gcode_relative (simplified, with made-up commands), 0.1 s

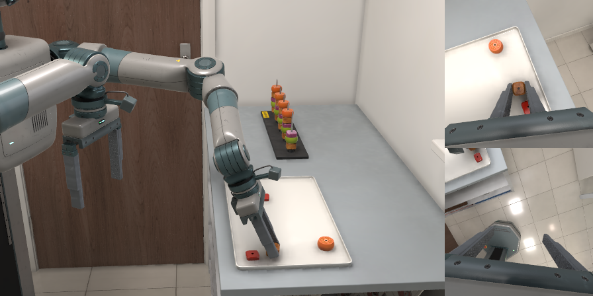R 486 -193 1075, 0 0 -100, 0 -100 0, 128. L 790 71 844, 39 12 -91, 29 -96 0, 32. Base. Camera 1161 -1058 1644, -37 83 -41, 91 41 0

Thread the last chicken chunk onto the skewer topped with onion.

T2 G91 G1 X-4.2 Y14.4 Z14.3 A0.0 B0.0 C0.0 S29.8
